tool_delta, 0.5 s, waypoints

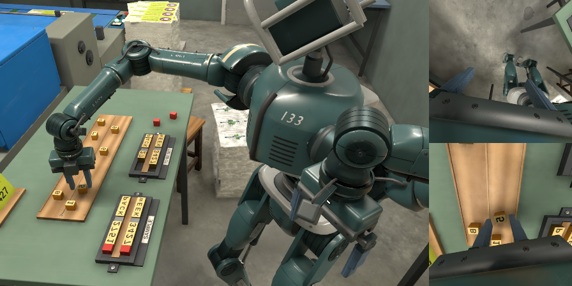R -369 711 689, 1 100 1, 98 -1 19, 37. L 190 446 323, 0 100 0, -50 0 87, 110. Base. Camera 1639, 2 62 79, 100 -4 0

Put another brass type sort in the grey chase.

R499500509500500499499 L500500500 B500500500
